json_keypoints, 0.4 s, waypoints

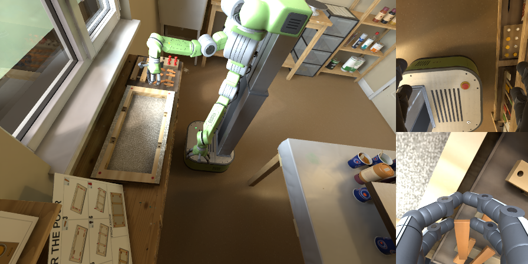R 491 -3 855, 11 6 -99, 49 -87 0, 0, tips 18 -5 146, 18 8 146, -18 17 146, -18 -17 147. L 148 349 572, 0 0 -100, 99 -11 0, 126, tips 18 74 147, 18 -74 147, -18 -74 147, -18 74 147. Base. Camera 275 879 1636, -9 -57 -82, -99 -5 14
{"right": {"points": [477.2, -10.3, 974.1, 486.0, 6.0, 855.1, 495.8, -11.4, 855.1], "thumb": [18.4, -5.0, 146.4], "index": [18.4, 7.7, 146.2], "middle": [-18.4, 16.6, 146.2], "ring": [-18.4, -17.4, 146.6]}, "left": {"points": [147.8, 348.5, 692.1, 220.2, 340.4, 572.0, 75.1, 356.9, 572.2], "thumb": [18.4, 74.0, 146.6], "index": [18.4, -74.1, 146.5], "middle": [-18.4, -74.1, 146.5], "ring": [-18.4, 74.1, 146.5]}, "base": [0.0, 0.0, 0.000]}

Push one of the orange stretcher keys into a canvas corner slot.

{"right": {"points": [454.8, 92.7, 976.3, 454.3, 112.3, 857.5, 471.2, 101.7, 857.4], "thumb": [18.4, -2.0, 144.8], "index": [18.4, 3.0, 144.2], "middle": [-18.4, 11.2, 144.5], "ring": [-18.4, -11.7, 144.5]}, "left": {"points": [147.9, 348.4, 692.1, 220.4, 340.2, 572.0, 75.2, 356.8, 572.1]}}
